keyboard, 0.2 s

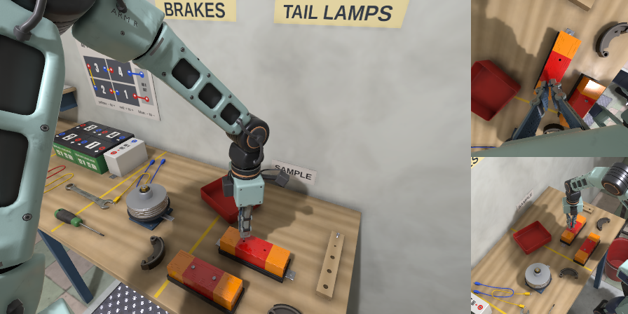R 19 502 435, -1 100 0, 20 0 -98, 7. Camera 608, 0 55 84, 100 1 0

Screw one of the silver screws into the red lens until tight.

> d1 f4 x7
